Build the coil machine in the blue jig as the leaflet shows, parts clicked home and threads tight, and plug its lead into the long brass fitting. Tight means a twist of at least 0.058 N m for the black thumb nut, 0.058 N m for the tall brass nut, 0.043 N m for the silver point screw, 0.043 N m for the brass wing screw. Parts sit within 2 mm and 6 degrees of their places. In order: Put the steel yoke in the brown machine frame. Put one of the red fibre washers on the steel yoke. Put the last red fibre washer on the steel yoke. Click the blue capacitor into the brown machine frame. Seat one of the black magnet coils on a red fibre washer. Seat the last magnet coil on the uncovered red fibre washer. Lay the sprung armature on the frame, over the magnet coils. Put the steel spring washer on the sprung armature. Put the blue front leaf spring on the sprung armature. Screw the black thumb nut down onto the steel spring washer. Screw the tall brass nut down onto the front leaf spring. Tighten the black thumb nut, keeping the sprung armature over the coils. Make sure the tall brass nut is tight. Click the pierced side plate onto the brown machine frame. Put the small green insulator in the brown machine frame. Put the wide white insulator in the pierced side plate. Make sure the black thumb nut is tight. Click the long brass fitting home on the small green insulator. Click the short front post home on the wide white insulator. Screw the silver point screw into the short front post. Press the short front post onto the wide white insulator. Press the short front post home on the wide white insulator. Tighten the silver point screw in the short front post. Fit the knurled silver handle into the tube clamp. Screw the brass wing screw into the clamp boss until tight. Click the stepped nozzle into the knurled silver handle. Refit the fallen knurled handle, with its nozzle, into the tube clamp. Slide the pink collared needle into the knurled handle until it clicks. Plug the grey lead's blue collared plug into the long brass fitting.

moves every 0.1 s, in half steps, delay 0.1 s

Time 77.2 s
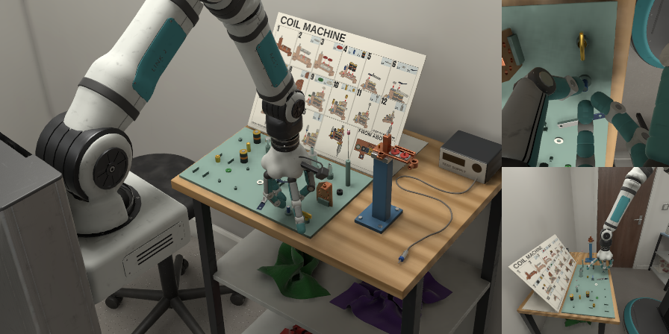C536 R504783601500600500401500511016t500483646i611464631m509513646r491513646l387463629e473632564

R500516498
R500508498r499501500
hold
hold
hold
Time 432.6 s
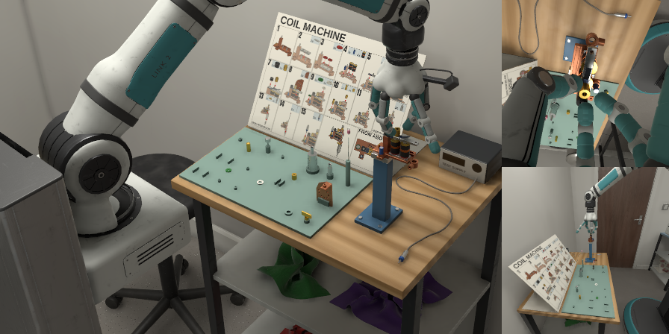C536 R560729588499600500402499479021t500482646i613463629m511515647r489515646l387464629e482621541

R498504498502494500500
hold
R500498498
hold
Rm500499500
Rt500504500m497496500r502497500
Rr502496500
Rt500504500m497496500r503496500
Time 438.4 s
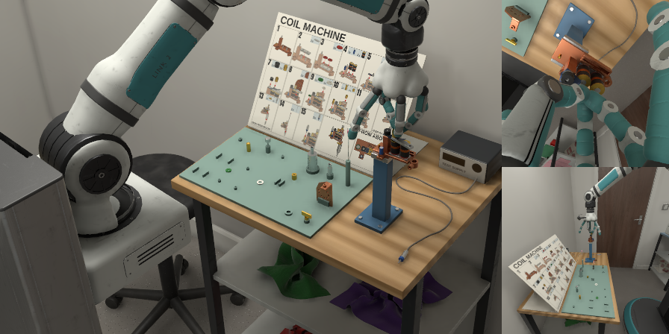C536 R560730588500600499549499413001t500494643i589471645m503505645r492511647l411471645e482621542

hold
R496502500t500505497r502491495
Ri501500499r503491495
R496500500t500502498i504499498m497497496r502493496l496499498
R496498500t500494501i513496492m502504499r497500499l486496492
R496496500t500486503i517494489m507511501r493506500l481494489
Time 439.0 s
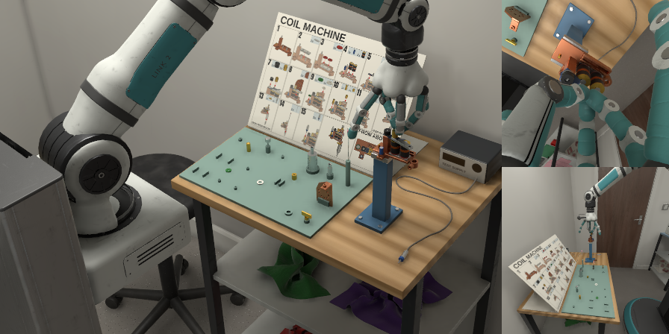C536 R561729588500600499549499413000t500494643i591471644m505505645r495510646l409470644e482621542

R496494498t500485504i516495489m507513503r492507501l483494489
R496490498i513496490r493507502l488496490
R498486496i507498494m503505501r497504501
R498488496i505498496
Rl496499496
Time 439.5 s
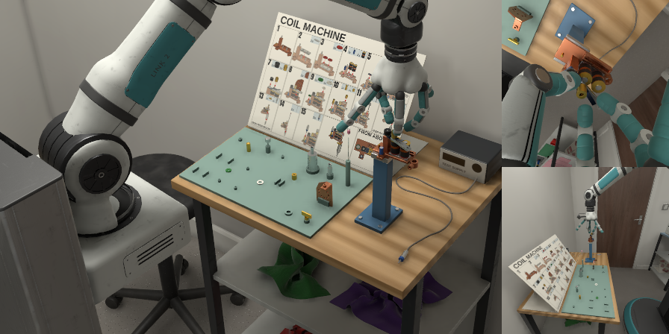C536 R560727589500600499549499413028t500478647i612464630m513517646r487518647l391465633e481620541

Rl496499496
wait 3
R500498498
hold
R500500498
hold
hold
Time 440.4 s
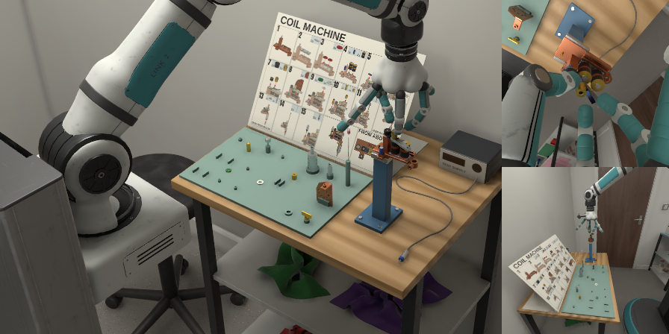C536 R560727588500600499549499413028t500478647i613463629m513517646r487518646l391465632e481621541

hold
R494498500500456500500
R492498503500412500500
R490498505502396500500
R490498505502396500500
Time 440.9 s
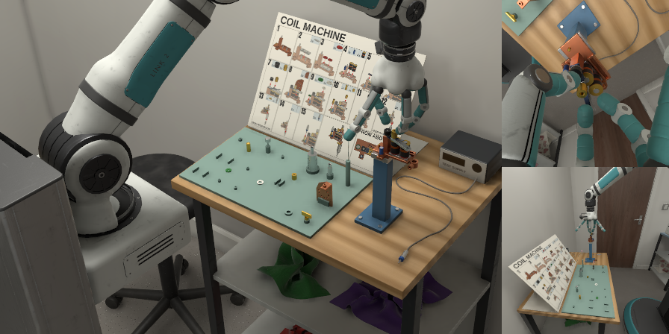C536 R559727589500600499585500448028t500478647i613463629m513517646r487518646l391465632e480620541

R492498505500394500500
R492498505500394500500
R490498505500394500500
R490498505500394500500
R490498505500394500500
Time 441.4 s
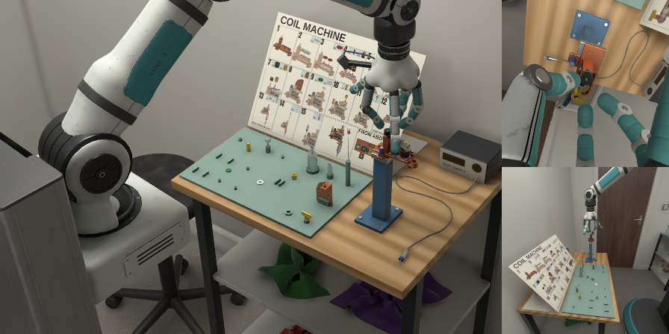C536 R557727591501600500594499533028t500478647i613463629m513517646r487518646l391465632e479619542

R492498505500402500500
R494498502500438500500
R498498500
hold
hold
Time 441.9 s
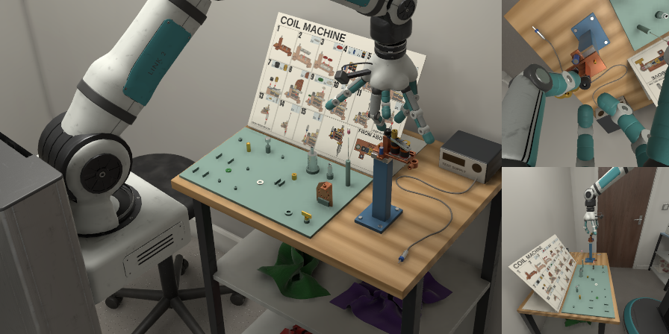C536 R556727592500600500562500579028t500478647i613463629m513517646r487518646l391465632e479619542

R509498477
R518498463
R516504469
R505510488
R500512498
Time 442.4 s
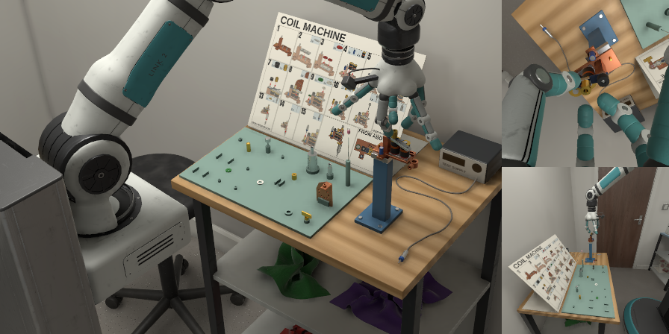C536 R559728587500600500562500578028t500478647i613463629m513517646r487518646l391465632e480619540

R498512500
hold
hold
hold
Rt500504499m498498500r502497500
Rt500506499m497497500r503496500
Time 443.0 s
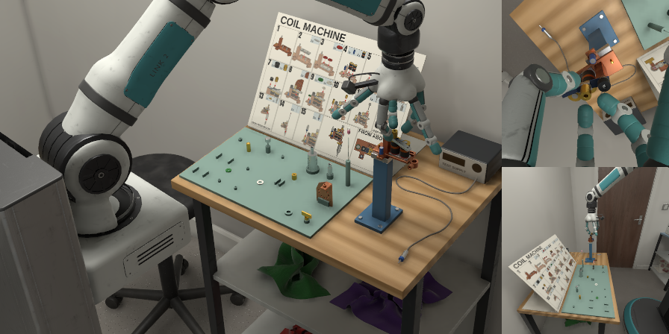C536 R559730587500600500562500578028t500478647i613463629m513517646r487518646l391465632e481620541

Rt500505500m497497500
Rt500504500m497496500r503496500
Rt500504500m498496500r503496500
Rt500505500m498496500r503496500
Rt500504500m497496500r503496500
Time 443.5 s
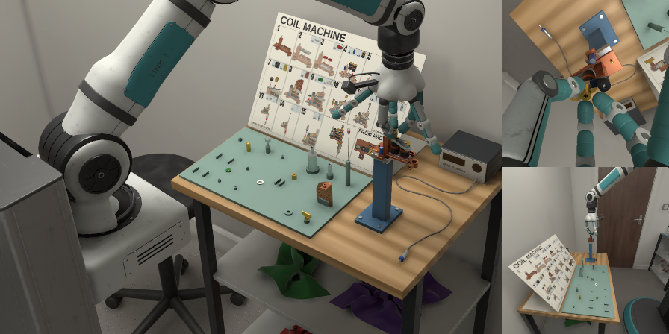C536 R559730587500600500562500578013t500486646i613463629m509512647r492512647l391465632e481620541

Rt500504500m497496500r503496500
Rt500499500m497496500r501499500
Rt500503498m498498498r502497498
Rt500510494i497501502m495494495r506492494l499499499
Rt500516491i494502505m493490492r509489492l502500502
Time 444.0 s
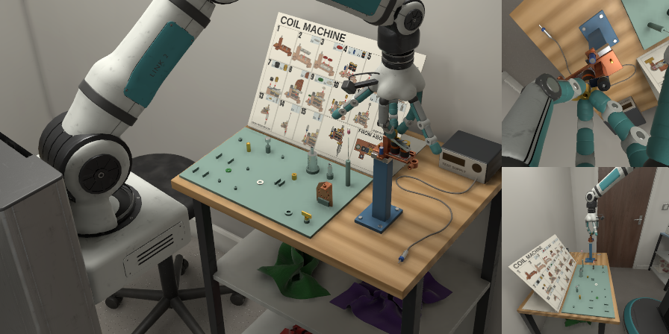C536 R559730587500600500562500578009t500487647i613463629m507510647r493510647l391465633e481620541

Rt500516490i494502505m492489492r509488491l505501504
Ri494502505m492489492l506502505
Rt500514491i494502505l506502504
Ri494502505l505502504
Ri494502504l504501503
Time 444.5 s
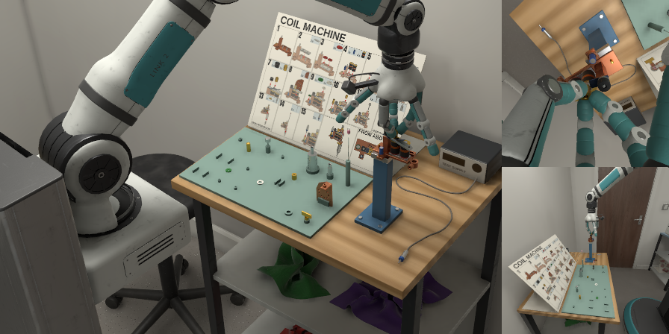C536 R559730587500600500562500578006t500490646i603466637m507509646r493509647l399467639e481620541

Ri494502504r509488491l505502503
R498494496i494502504l501501501
R500494498500492500500i494502504l500501500
R502494500500482500500i495502503l502500501
R504494500500474500500i497501501l501500500
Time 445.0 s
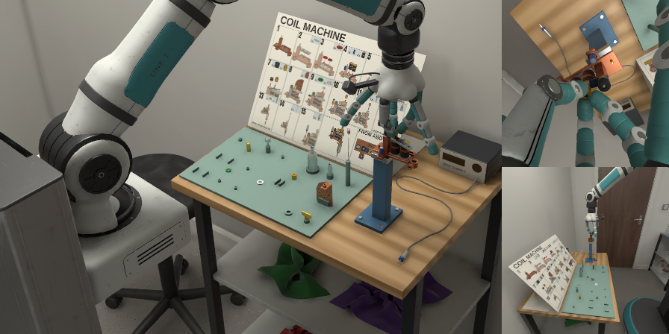C536 R559730587500600500557500582006t500490646i594469643m507509646r493509647l402468641e481620541

R504494500500472500500l502500501
R504496502500472500500i498501501l502501501
R502496502502470500500i496501502l504501502
R502496502502476500500
R500498500
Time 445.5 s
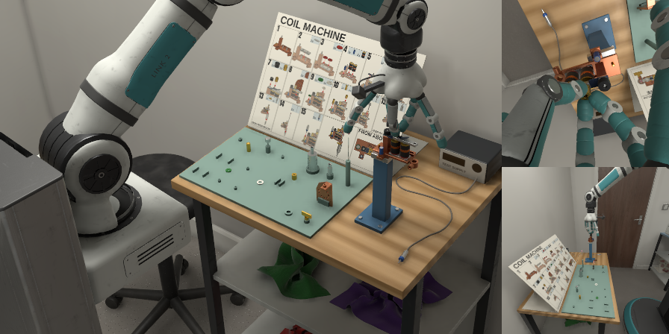C536 R560730588500600501535499594006t500490646i590471645m507509646r493509647l406469643e482621541

R498500498m491489492r510488491l503501501
hold
Rl503501501
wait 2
Rt500507496m496494496r505494496
Rt500501500m500499500r500499500l499500500
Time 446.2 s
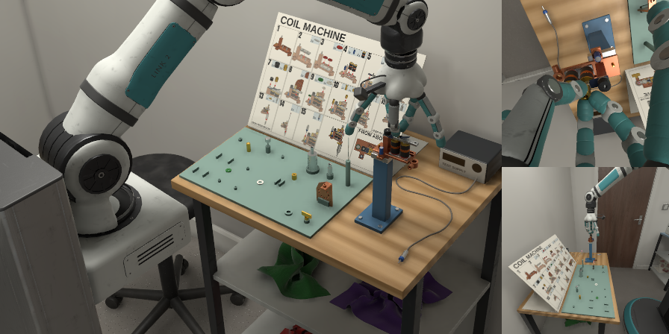C536 R560730588500600501534499594006t500490646i589471645m507509646r493509647l410471644e482621541

Rt500499500m500501500r500501500
Rm500501500r500501500
Rt500499499m500501499r500501499
Rm501501499
Rt500495499i502500499m503504499r497504499l499499499
R500498498t500491500i512496493m505507500r494508499l489496493
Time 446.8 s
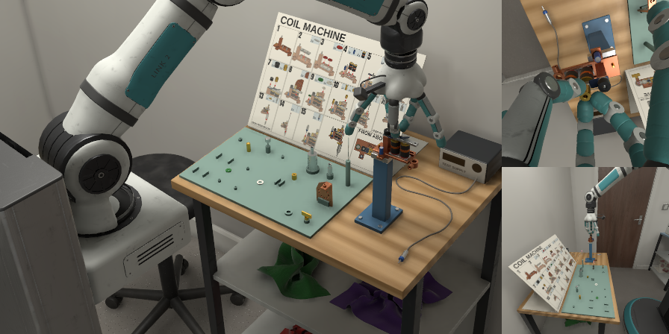C536 R560730588500600501534499594012t500486646i589471645m508512646r491512647l409470644e482621541

Rt500492501i516495490r495507500l487496492
Ri516495490r497504501l487496492
Ri512496491l489497492
Ri509497493l491497493
Rl493498494
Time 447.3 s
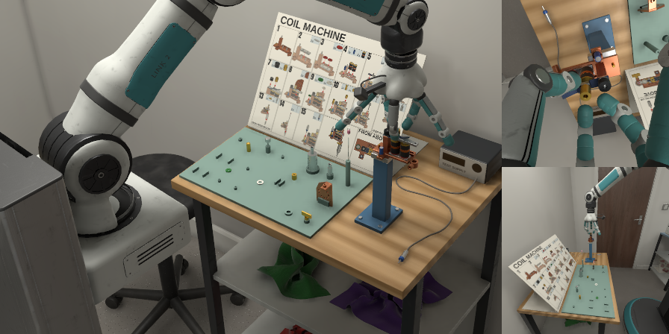C536 R560730588500600501534499594028t500478647i608465633m513518646r487518647l391465633e482621541

hold
Ri504499497
Rl498499498
R498496498
R498490498
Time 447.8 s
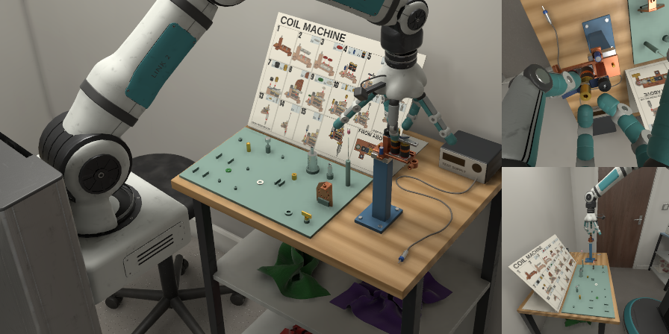C536 R560730588500600501534499594028t500478647i612464629m513518646r487518647l388464630e482621541

R498486498l499500499
R496484500
R490488507500490500500
R483494513500476500500
R481500515500468500500l498499498
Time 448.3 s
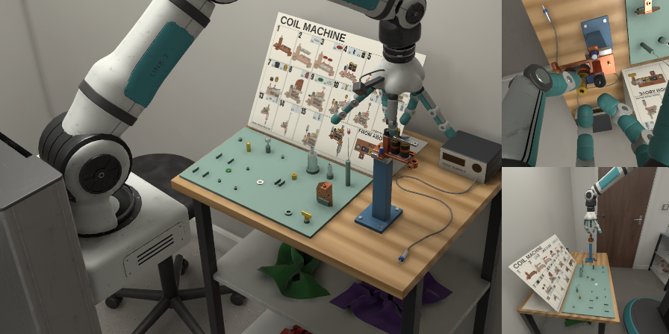C536 R559727589500600501529499596028t500478647i613463629m513518646r487518647l389464631e481620541

R483502513500464500500
R488508507500472500500
R494518500500486500500l499500499
R498522498
R500520498
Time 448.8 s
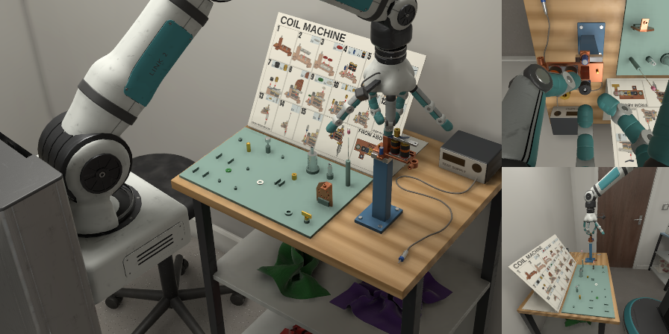C536 R556731592500600500507500600028t500478647i613463629m513518646r487518647l387463629e480620543

R500512498
R498504498
R498500498
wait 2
Rt500504500m499498501r503497500
Rt500505500m498496501r504495500
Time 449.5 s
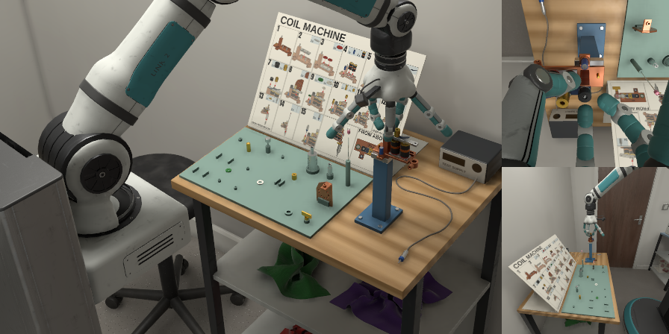C536 R556733592500600500507500600028t500478647i613463629m513518646r487518647l387463629e481621543

Rt500505500m497496500
Rt500505500m496495499r504495499
Rt500505500m496495499r504495499
Rt500505500m497496500r503495500
Rt500502500m497496500r503496500
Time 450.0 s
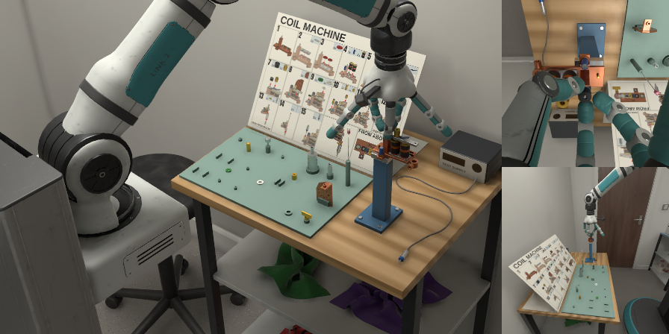C536 R556733592500600500507500600012t500486647i613463629m508512647r492512647l387463629e481621543

Rt500500499m497496500r500500499
Rt500507496i499500501m497496497r504494496l501500501
Rt500519489i496501504m492488491r510486490l503501503
Rt500527482i494502505m487482484r515479484l506502505
Rt500522486i494502505m489485488r512483487l507502506
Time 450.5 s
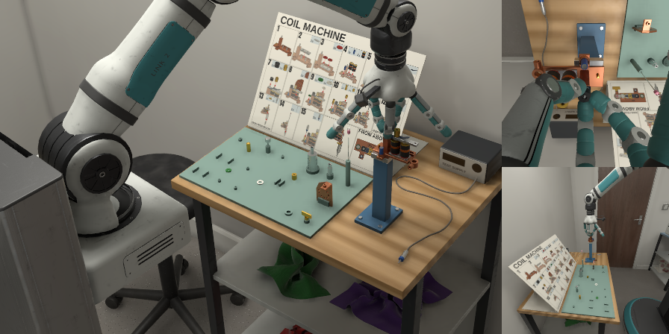C536 R556733592500600500507500600007t500488646i610464632m507509646r493510647l390464631e481621543

Ri494502505l506502505
Ri494502505r510482487l506502505
Ri494502505l506502505
Ri494502504l506502504
Ri494502504r509481487
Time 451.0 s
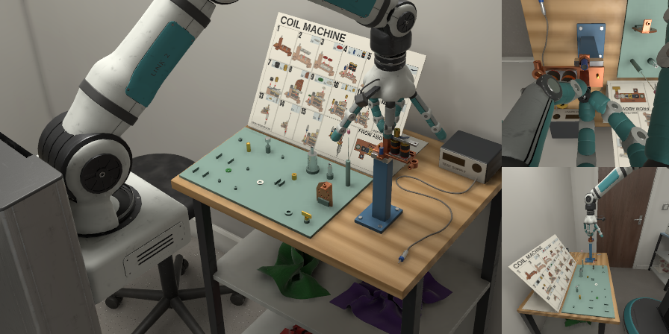C536 R556733592500600500507500600007t500488646i601467639m506509646r494511647l399467639e481621543

R500496496
R499496492i494502503l504501502
R499498490l506502503
R499498486t500523484i496501502m488483487r511479485l506502503
Rt500525481i496501502m487481484r512476482l505502503
Rt500527480i496501502m485478481r514473479l505502502
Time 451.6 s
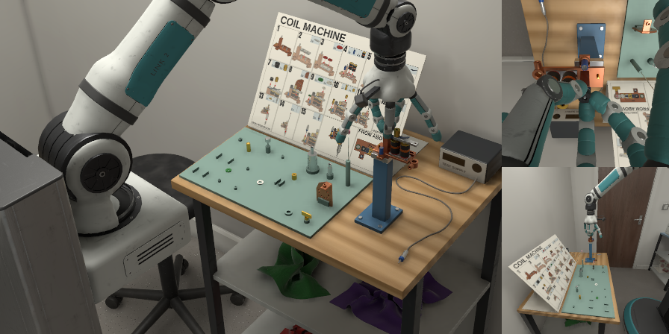C536 R556733592500600501507499600007t500490646i593470643m506510646r494512647l407470643e480620543

R499498488t500526480
Ri498501501
Rr514472478
R501498486
R501498480
R499498478
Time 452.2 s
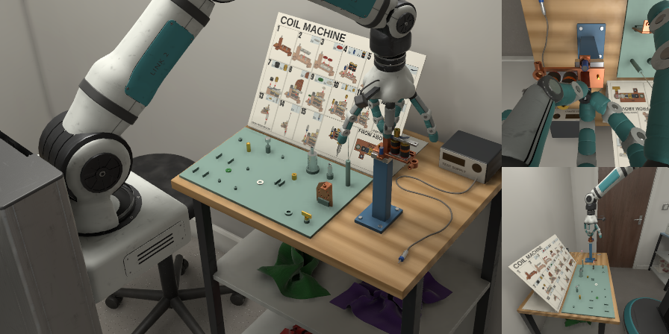C536 R556733591500600501507499600007t500491645i590471645m506511647r494513648l411471645e480620542

R499498478t500526480r515474479
hold
hold
hold
R497498482498520500500
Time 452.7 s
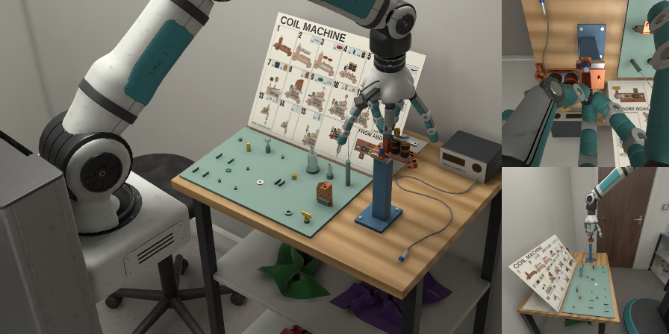C536 R555733591500600502507498600009t500494644i589471645m506513647r495516648l411471645e480619542

R497498484498536500500
R497500484498528502500t500521483m484475479r514470478
R497502484498512502500
hold
hold
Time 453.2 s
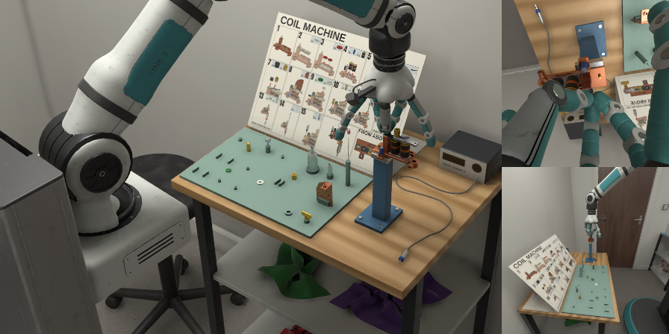C536 R555733590501600502525498597006t500500640i589471645m508513648r497517648l411472645e479619541

R500502496t500512490m487481485r510475484
R502500504t500504497m495493496r503491496
R502500504498500500500t500500499m500501500r500501500
R502502502t500500499m501501500r499502500
Rm501501500r499502500
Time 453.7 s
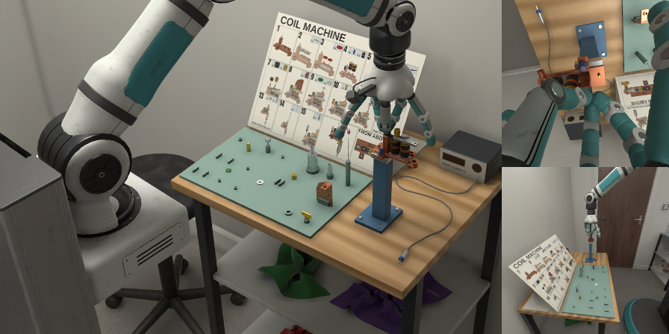C536 R555732591500600500525500597008t500498641i589471645m509513648r497518648l411472645e480620542

R502502500502498500500t500500499m501501500
R502502500506484500500t500497501i503499499m501503500r497502500l497499499
R502502502510470497500t500490502i510497495m503504499r494502499l490497495
R502504500512464497500t500482505i513496492m503505499r492501499l487495492
R500506498512466499500t500480505i516495489m503503499r494500499l487496492
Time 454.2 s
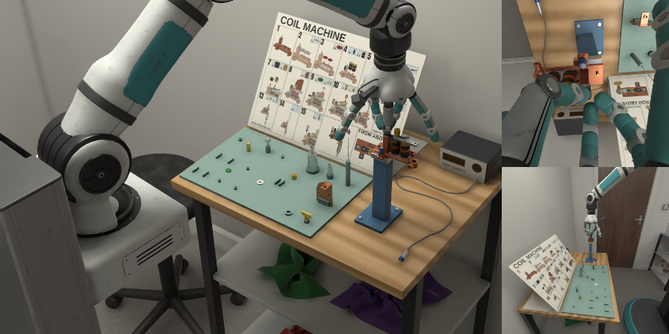C536 R556732592501600506507494600018t500491641i597468641m511516647r492520647l404469641e480619541

R500506496508478501500t500479507i513496490r496499500l488496492
Rt500492503i510497492r498499500l491497494
R498496498500498500500t500502501i506498495r499499500l492497494
hold
R498498498t500505499l497499497
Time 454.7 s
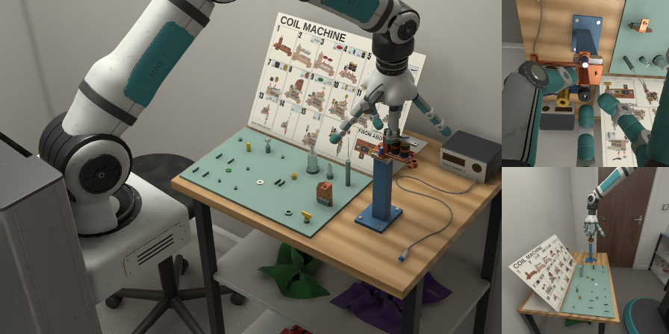C536 R556733592500600509497491600030t500476647i612464630m513518647r487519647l389464631e480619541

hold
hold
Rl497499497
R500500496l497499497
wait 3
Rt500503500m498497500r502496500l499500499
Rt500505500m497496500r503495500
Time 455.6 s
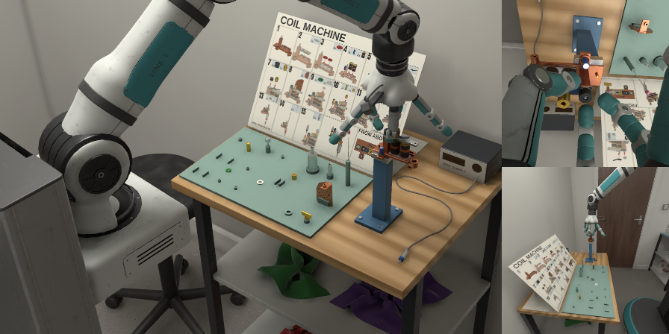C536 R556733592500600509497491600028t500478646i613464629m513518647r487519647l388464630e480619541

Rm497496500r503495500
Rt500505500m497495500r504495499
Rt500505500m497495500r504495499
Rt500505500m497495500r503495500
Rt500505500m496495500r503495500
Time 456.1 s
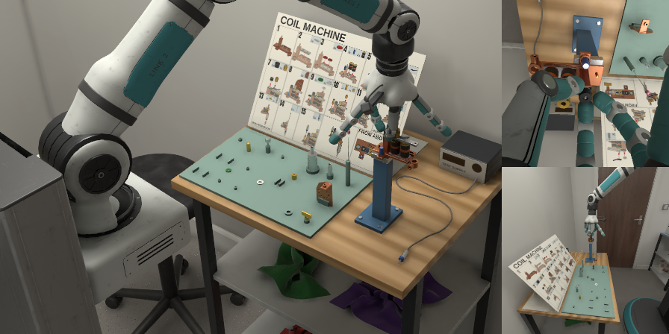C536 R556733592500600509497491600013t500486647i613464629m509512647r492512647l389464631e480619541

Rt500500499m496495499r500500499
R498498498t500507496m496495496r504494496
Rt500518488i497501502m490487489r510486489l501500500
Rt500526482i494502505m486481483r515479483l504501503
Rt500521486i494502505m489485487r513483487l506502505
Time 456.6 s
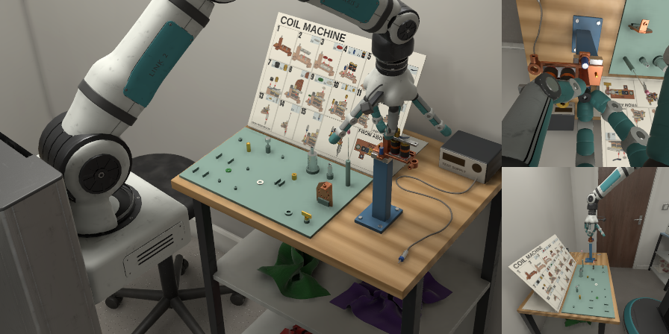C536 R556733592500600509497491600008t500488646i612464630m507509647r492510647l390464632e480619541

R500496498500512500500i494502505m488485487l505502504
R498496498500532500500i494502505m488484487r514484486l503501502
R498496498500534498500t500521486i494502505r514483486l502500501
R498496498502520498500t500522484i494502504m486483485r514481484
R498496498502506500500t500524483i494502504m484482484l498499499
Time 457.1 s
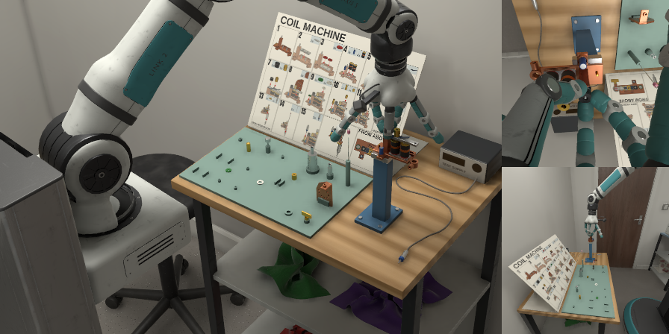C536 R556733592501600509514491599007t500489646i603467638m508509646r493510647l402468641e480619541

Rt500524482m484482483r514480483
Ri495501503m483482483r515479482
Rt500525482
Rt500525481m483481482r516479481
Rr516478481
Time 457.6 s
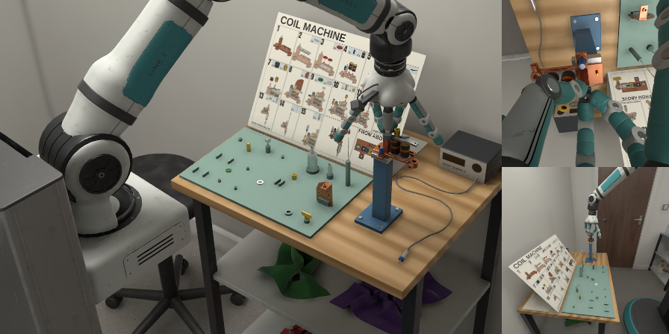C536 R556733592502600509516491598007t500489645i595469643m507509646r493510647l400467640e480619540

R498494500t500526480m482480481r517478480l501500500
hold
Rl502501501
Rl504502503
R498494498500502500500l505502503
R498494498500516500500
